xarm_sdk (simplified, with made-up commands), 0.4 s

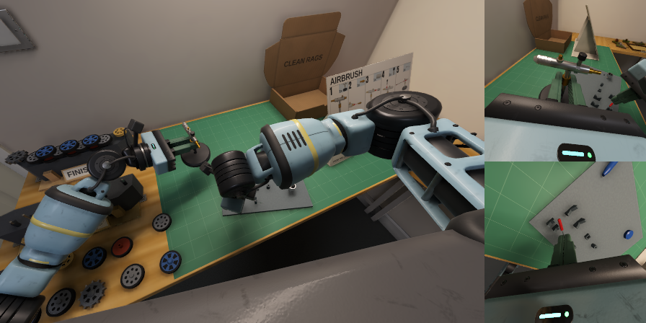R 434 -64 861, 28 -12 -95, 83 -46 31, 0. L 573 48 970, 41 -89 -21, -91 -38 -14, 13. Base. Head -11 50. Camera 173 -15 1343, 62 -13 -77, -20 -98 0
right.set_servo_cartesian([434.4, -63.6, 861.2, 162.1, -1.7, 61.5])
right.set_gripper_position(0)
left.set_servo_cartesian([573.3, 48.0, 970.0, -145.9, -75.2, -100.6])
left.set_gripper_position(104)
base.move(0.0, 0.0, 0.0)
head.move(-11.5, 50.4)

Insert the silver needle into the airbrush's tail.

right.set_servo_cartesian([431.7, -58.6, 884.7, 169.8, -12.6, 24.7])
left.set_servo_cartesian([572.9, 48.0, 971.8, -144.9, -75.3, -101.5])
left.set_gripper_position(3)
base.move(0.0, 0.1, 0.0)
head.move(-11.4, 50.4)
